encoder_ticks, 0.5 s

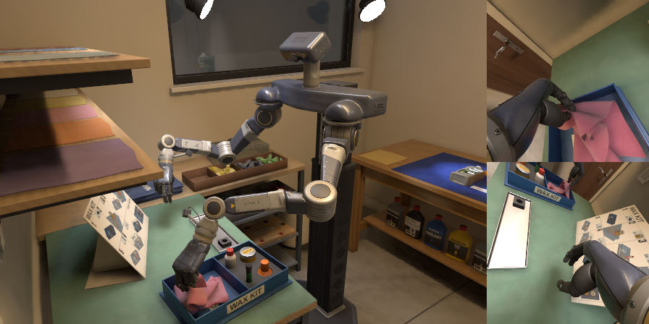R joints 53 50 -48 71 69 -88 -61, 534 -316 923, 0 0 -100, 53 85 0, 40, tips 15 19 125, 24 74 126, 6 75 126, -10 40 66, -22 39 60. L joints 29 68 -83 60 37 -61 57, 679 209 894, 0 0 -100, -96 -29 0, 0, tips 5 -38 123, 23 -45 124, 10 -55 127, -10 -43 56, -22 -42 51. Torso joints 617. Base. Camera 955 988 1576, -49 -80 -35, -85 53 -3
2657,2614,1507,2855,2830,1042,1357,40,15,19,125,24,74,126,6,75,126,-10,40,66,-22,39,60,2373,2824,1099,2727,2469,1351,2701,0,5,-38,123,23,-45,124,10,-55,127,-10,-43,56,-22,-42,51,617,0,0,2048

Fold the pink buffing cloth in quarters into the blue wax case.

2674,2609,1510,2875,2827,1031,1369,40,15,19,125,24,74,126,6,75,126,-10,40,65,-21,39,60,2422,2872,1114,2874,2490,1222,2743,0,17,-62,115,21,-39,121,6,-40,119,-10,-43,56,-21,-41,51,617,0,0,2048
